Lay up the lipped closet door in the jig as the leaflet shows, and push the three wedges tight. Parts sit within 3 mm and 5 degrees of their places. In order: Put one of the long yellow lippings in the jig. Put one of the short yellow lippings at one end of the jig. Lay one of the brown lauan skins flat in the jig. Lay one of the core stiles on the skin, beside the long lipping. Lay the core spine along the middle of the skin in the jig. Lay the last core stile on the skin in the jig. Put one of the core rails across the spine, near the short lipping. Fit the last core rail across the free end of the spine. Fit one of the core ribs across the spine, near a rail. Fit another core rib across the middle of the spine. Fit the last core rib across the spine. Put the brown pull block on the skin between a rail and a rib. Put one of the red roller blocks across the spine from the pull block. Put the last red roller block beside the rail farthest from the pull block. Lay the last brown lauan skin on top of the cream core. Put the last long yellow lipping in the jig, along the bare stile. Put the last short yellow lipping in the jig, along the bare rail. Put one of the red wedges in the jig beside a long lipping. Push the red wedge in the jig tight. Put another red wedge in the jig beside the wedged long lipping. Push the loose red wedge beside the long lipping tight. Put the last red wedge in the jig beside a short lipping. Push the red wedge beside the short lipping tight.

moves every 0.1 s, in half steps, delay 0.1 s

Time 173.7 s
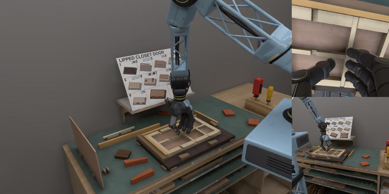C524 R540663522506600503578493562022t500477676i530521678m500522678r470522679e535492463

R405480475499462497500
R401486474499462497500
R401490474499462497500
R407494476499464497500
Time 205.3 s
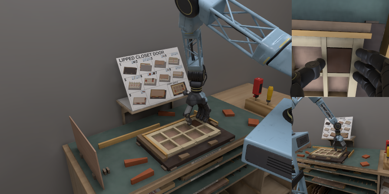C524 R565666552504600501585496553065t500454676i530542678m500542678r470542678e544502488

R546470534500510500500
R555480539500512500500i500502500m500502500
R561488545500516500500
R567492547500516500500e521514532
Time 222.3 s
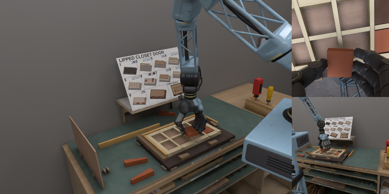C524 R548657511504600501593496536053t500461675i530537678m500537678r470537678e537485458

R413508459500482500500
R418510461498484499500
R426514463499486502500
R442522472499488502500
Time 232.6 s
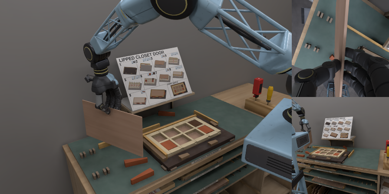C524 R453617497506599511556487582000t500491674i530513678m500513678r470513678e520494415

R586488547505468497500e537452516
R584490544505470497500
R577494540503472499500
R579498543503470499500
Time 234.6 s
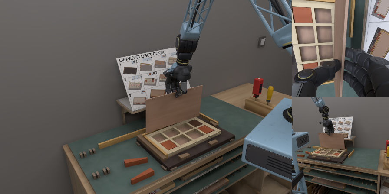C524 R535619541488597521453475585000t500490674i530513678m500513678r470513678e567462459

hold
hold
R500500500
hold
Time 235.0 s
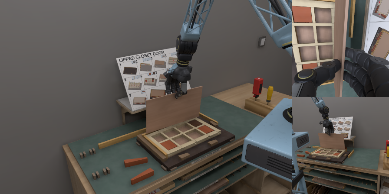C524 R535621541487597521453475585000t500491674i530513678m500513678r470513678e567462459

R501500498502498501500
R499506497508494502500
R499512497512490502500
R501516498t500517492m500488495r500486494
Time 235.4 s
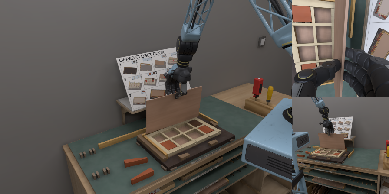C524 R535621541486596523451473583000t500491674i530513678m500513678r470513678e568462460

R500514500504498501500
R498508499
hold
hold
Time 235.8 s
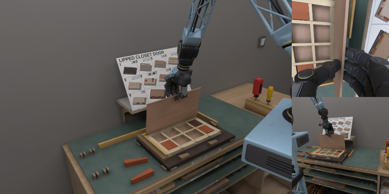C524 R535624541485595527449469580000t500490674i530513678m500513678r470513678e570462462

hold
R508502488505500504500
R514506477513500506500
R519508473516500508500t500512495i500490496m500492497r500490496
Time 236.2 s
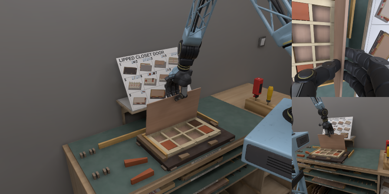C524 R535624540484595528449468580000t500490674i530513678m500513678r470513678e572462463

R519510475515500507500t500504499i500497499m500498499r500497499
R518510477513502506500t500499500i500501500m500501500r500501500
R518512478511500506500e545500530
R516514478508500507500t500501500i500499500m500499500r500499500e535504528
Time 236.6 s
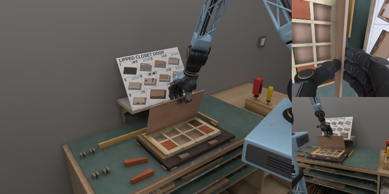C524 R539626534479590538451457576002t500489675i530514678m500514678r470514679e584459468

R518520470504500506500t500501500i500499500m500499500r500499500
R523526461t500500499i500500499m500500499r500500499
R526536458t500496499i500504499m500504499r500504499
R528542461502500501500t500498499i500501499m500501499r500500499
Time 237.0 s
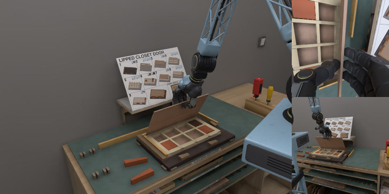C524 R543629528476588542453452574003t500488675i530514678m500515678r470515679e589460473

R524546466504500501500t500494500i500504500m500504500r500503500
R521550467t500494500
R520552471t500490500i500505500m500506500r500505500
R519554475i500502501m500503501r500502500
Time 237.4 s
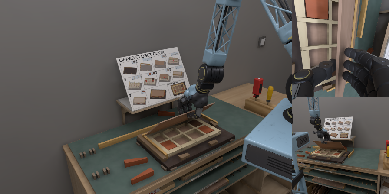C524 R548639520475587543453450573012t500483675i530518678m500518677r470517678e589466483

R516556478t500490501i500504501m500505501r500505500
R513558479t500489500i500507500m500507500r500507500
R512558483t500487500i500510500m500510500r500510500
R509554486498500499500t500485500i500512500m500511500r500511500e486556550
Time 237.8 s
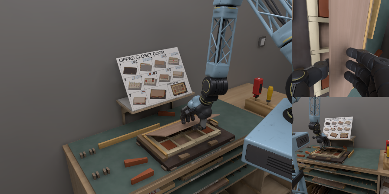C524 R551651515475587543454450573029t500472676i530522678m500523678r470522678e585477494

R508542490497500497500t500484499i500512500m500512500r500512500e491540535
R505530491495500496500t500484499i500512500m500512500r500512500e492524518
R505522491495500496500t500487499r500509500
R508520490494500498500m500504500
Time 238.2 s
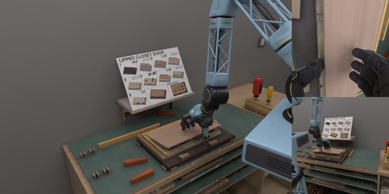C524 R553660512476588541453453574060t500454675i530536678m500537678r470535678e583486502

R508520488496500499500t500501500
R508522488t500508501
R506512487t500509501
R506500489t500508501
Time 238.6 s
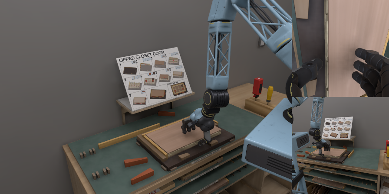C524 R554664510477589539452455575069t500448675i530540678m500541678r470540678e581490505

R506494494
hold
R500500500
hold
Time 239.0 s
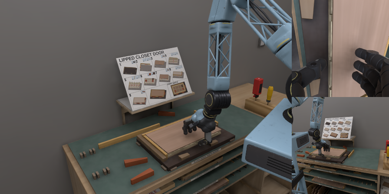C524 R555665508477589539452455575061t500457676i530541678m500541678r470540678e582490505

hold
R496498505
R492496512
R491496516
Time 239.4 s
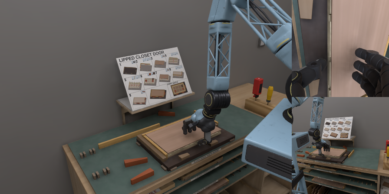C524 R555665509477589539452455575060t500457676i530541678m500541678r470540678e581490505

R491498514
R494498511
hold
R499500502
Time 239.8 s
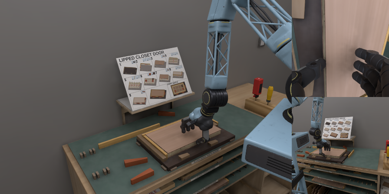C524 R553664511477589539452455575062t500456676i530541678m500541678r470540678e581489504

hold
Rt500503500
hold
R499498502498500499500t500501500i500498500m500498500r500498500
R500480506492500498500i500495500m500495500r500495500
R498460512487498496500i500491500m500492500r500491500
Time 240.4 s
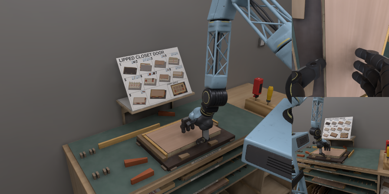C524 R553664511477590538452456576062t500456676i530540678m500540678r470540678e582488504

R496460520477498494500t500501500i500489500m500489500r500489500e538442462
R493474527469496492500i500488500m500488500r500488500e529458469
R491482535465496491500t500501500i500493500m500493500r500494500e503470472
R489482534463496492500t500509499i500498499m500499499r500498499e480482472
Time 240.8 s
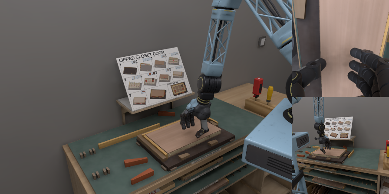C524 R553658515481595524449470580051t500456676i530530678m500530678r470529678e587478496

R488480532463494492500t500502500i500499500m500499500r500499500e467494479
R487482534463494492500t500504500i500496500m500496500r500496500e469508492
R492484537462494488500t500504500m500496500e481520513
R491484539460494487500t500508500m500496500e498534537
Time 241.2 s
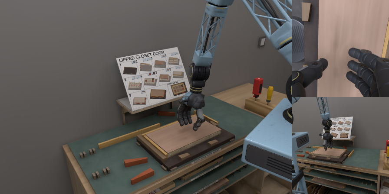C524 R550654522488599493444499583042t500460676i530525678m500525678r470525678e582476493

R494484538460496487500t500511500e510544552
R496490526473498491500t500512500e511534537
Rt500506498i500497499m500497499r500497499e505514516
Rt500513496i500492498m500492498r500492498
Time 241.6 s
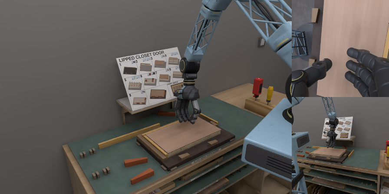C524 R550651528497596471443522579029t500471676i530523678m500523678r470523678e583484500

Rt500501500i500501500m500500501r500500501
R498502499t500500501i500501501m500501501r500501501
R477502493504500501500t500506499i500499500m500499500r500499500
R451502484508502501500t500500501i500502500m500502500r500502500
